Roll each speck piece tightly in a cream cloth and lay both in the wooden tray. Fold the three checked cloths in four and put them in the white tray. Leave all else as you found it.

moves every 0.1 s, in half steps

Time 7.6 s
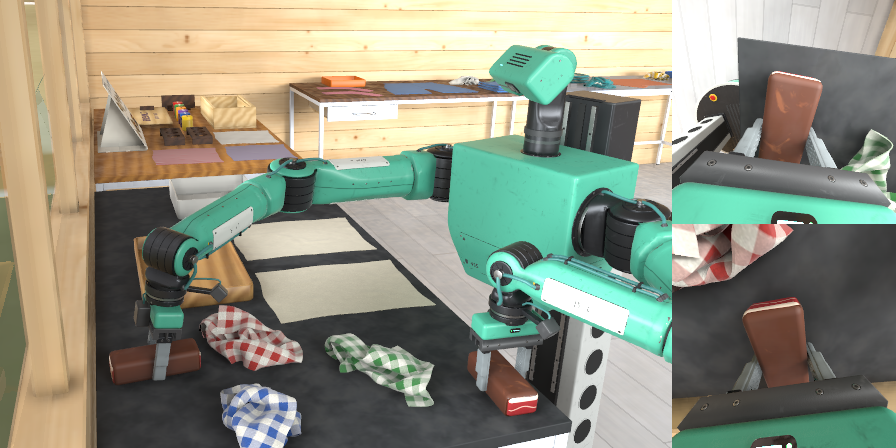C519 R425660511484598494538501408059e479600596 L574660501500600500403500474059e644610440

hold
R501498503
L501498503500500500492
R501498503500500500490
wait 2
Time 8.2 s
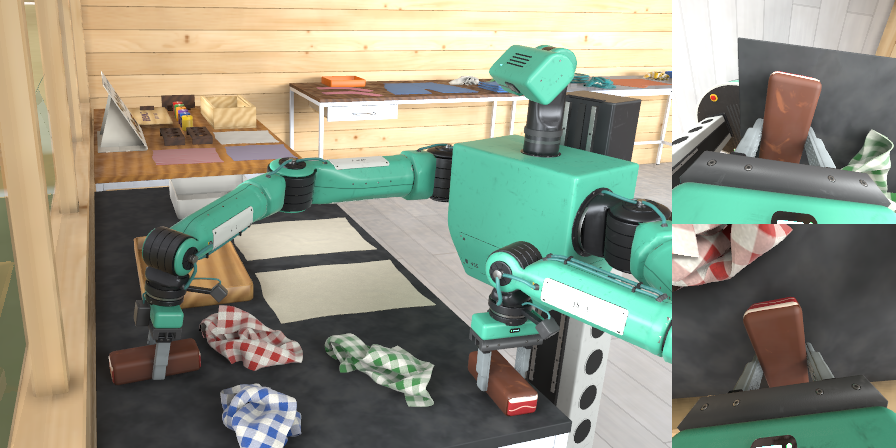C519 R425660511484598493538500408057e479600596 L574660501500600500403500474057e644610440

R501498503501500498495
hold
L501498503500500500505
R503498504
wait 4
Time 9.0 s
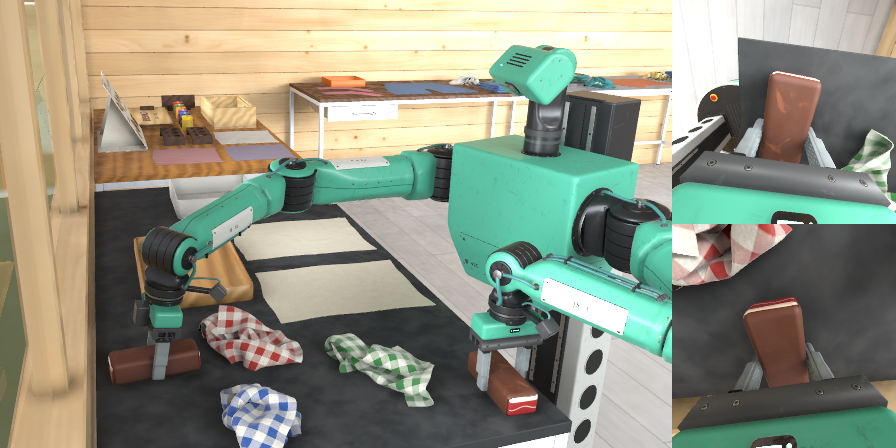C519 R425660510484598493538500408057e479600596 L574660501500600500403500474057e644610440

R503496506
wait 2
R503496504
hold
R503494504 L499496502
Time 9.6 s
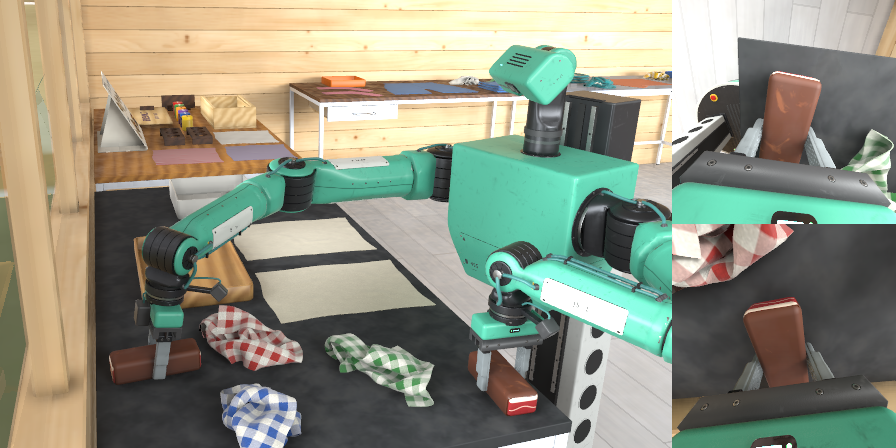C519 R425660511484598493538500408057e479600596 L574660501500600500403500474057e644610440

R504486505500500500500 L499486502
R509472505 L499472502
R514444508 L497446501
R521422512 L496426500
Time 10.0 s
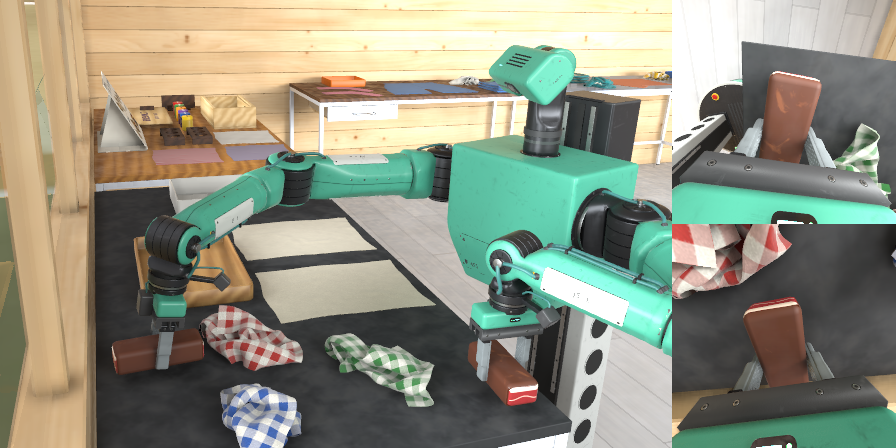C519 R427653511484598494538500408057e478597598 L574653500500600500403500474057e643608440

R529422514 L489426499
R539442517500502500500e494462524 L485444498e479472500
R543464522500506500500e491470529 L480462496
R545474525499510497500e490478531 L478474495500498500500
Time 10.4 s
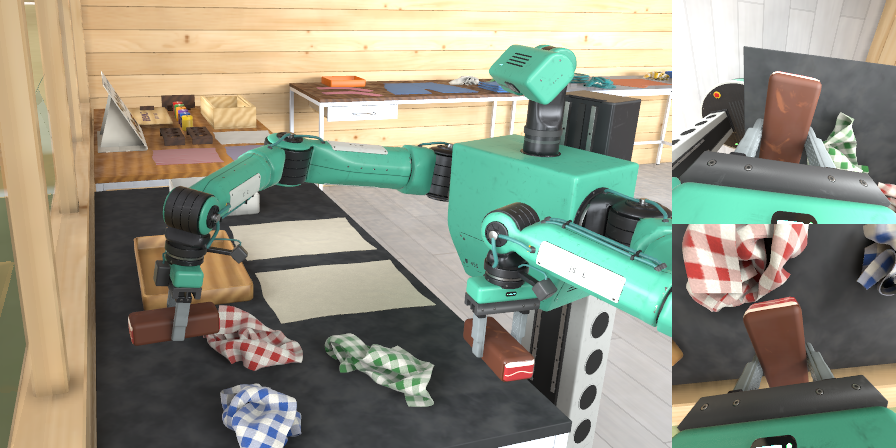C519 R434642515483598494536500407057e476588605 L570643499500600500403500474057e640602439

R547480531499516497500 L475480495500496500500
R548480533499520497500 L472480493499494502500
R551482540499526497500 L467480493499494502500
R553484545499530497500 L465484492500492500500
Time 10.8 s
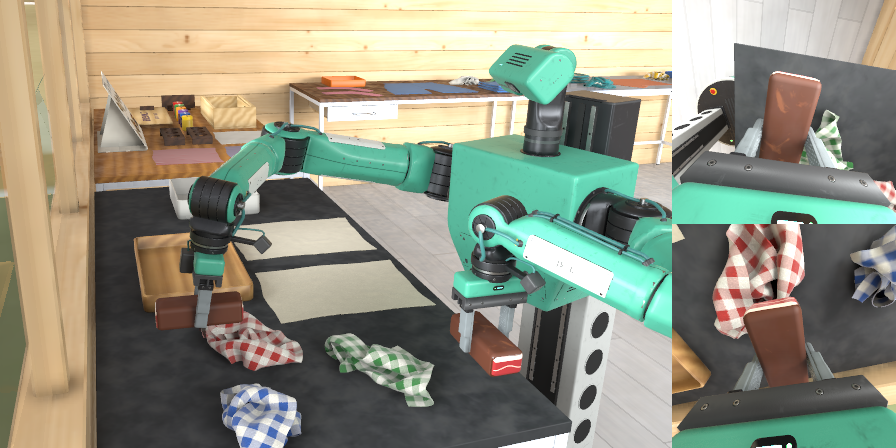C519 R444639522484599496521499402057e474584614 L564640497500600501405500470057e635601440

R553484548502534497500 L463486493500490500500
R551488549502536497500 L463486493498490499500
R549488548499538497500 L464488491497490501500
R548490550499538497500 L464490491499490502500
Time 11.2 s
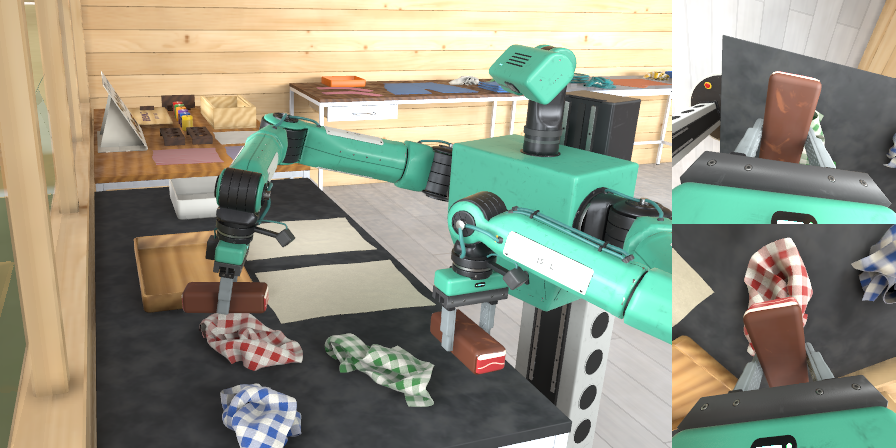C519 R455638531485599500495499400057e473581623 L556638495500600500407500463057e629600440

R547492547501538498500e499486531 L465490492500490500500
R545492546501538498500e500484525 L465492492500492500500
R544492545501538498500 L467492493500492500500
R543492547501538498500 L466494495499490502500
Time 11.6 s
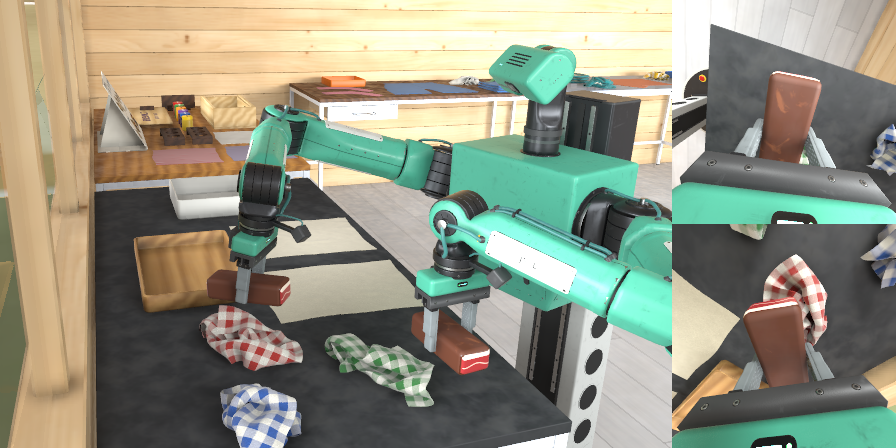C519 R463637539487599504471500404057e472578630 L549638493501600500409501458057e623600441

R541494546502538501500 L467494493499490502500
R541494546502538501500 L467494493500490500500
R540494543502538501500 L467494493500490500500
R540494543502538501500 L467494493500490500500e474496506
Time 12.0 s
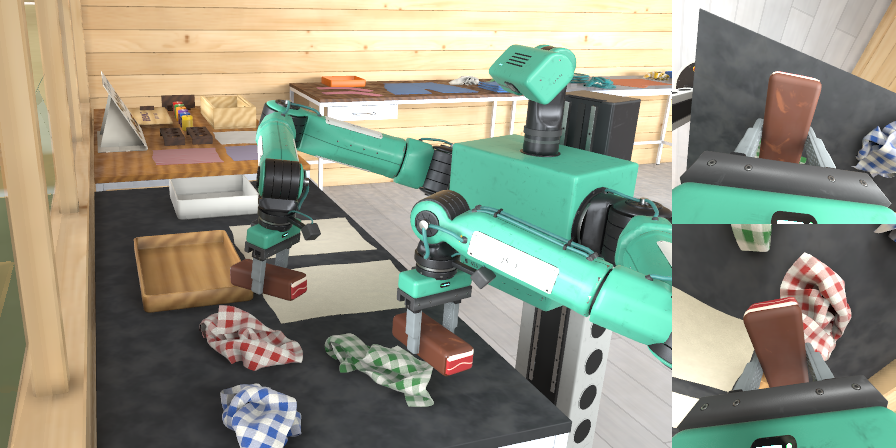C519 R472636549488599509443501418057e472576637 L541637491501600500413501451057e618600442

R539494545502538501500 L468494491499490502500e476492507
R539494545502538501500e503488523 L468494491499490502500e476494505
R537494541501536503500e504488518 L471494495499492502500
R533496535501530503500e503490515 L473494494500492500500
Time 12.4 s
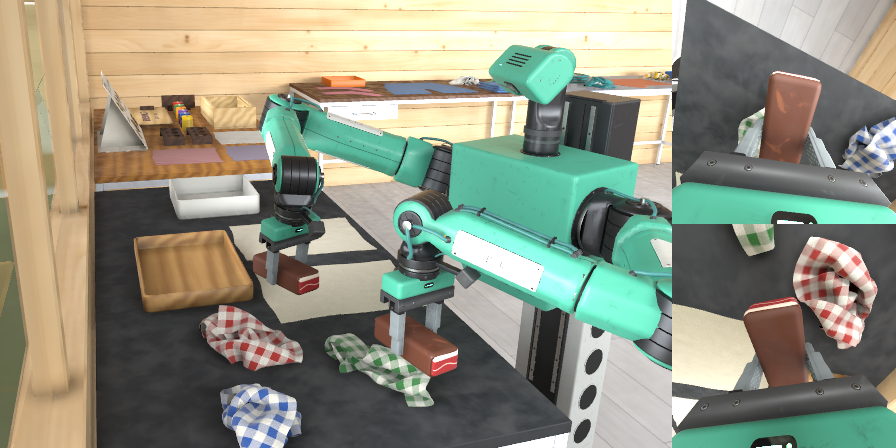C519 R479636558489599513424500435057e473574642 L534637490500600500416500445057e613599443

R527498526502522501500 L480496496500494500500
R515496518502514501500 L488494498500496500500
R509494509502508501500
hold
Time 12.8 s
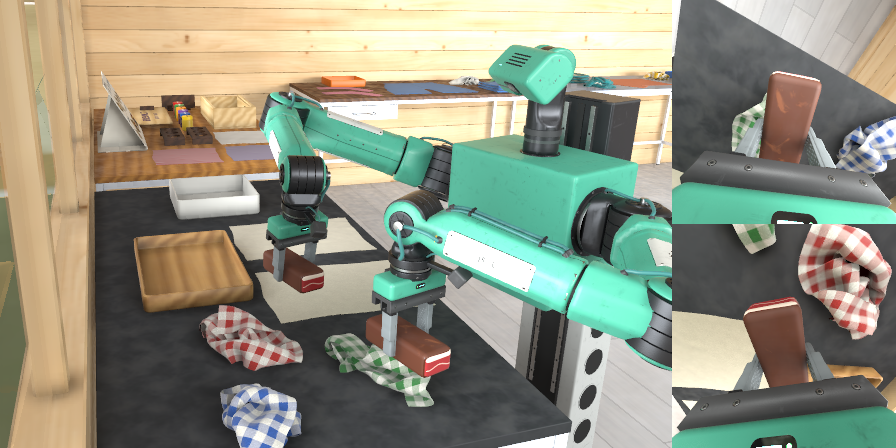C519 R482636561490598515418500443057e473573644 L532637489501600500418501443057e611598444

R503494502500500500500 L502496501
R502496501
hold
hold
L503496502
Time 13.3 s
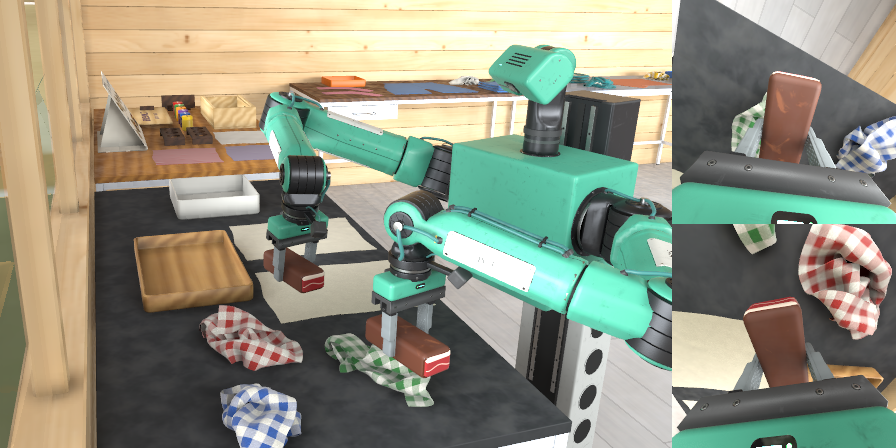C519 R482636561490598515418500443057e473573644 L532637489500600500418500443057e611599444

R501496498
L504496500
hold
hold
